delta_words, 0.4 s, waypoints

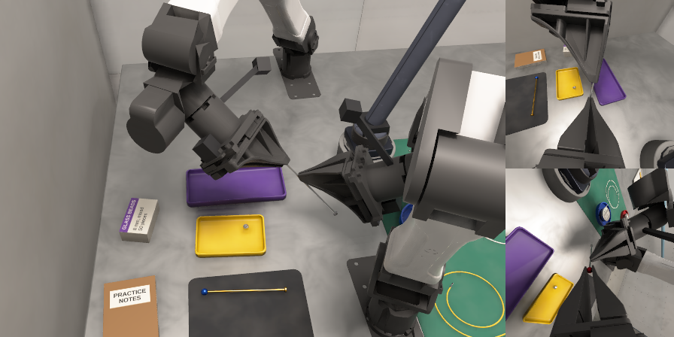R 43 512 509, 67 68 -30, 60 -74 -32, 9. L 82 533 494, -81 55 17, 30 15 94, 2. Camera 635, 0 72 69, 100 0 0

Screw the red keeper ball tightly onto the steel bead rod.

R right 0 tipaway 33 cw 32 tipright 15 close 4 L right 0 close 2
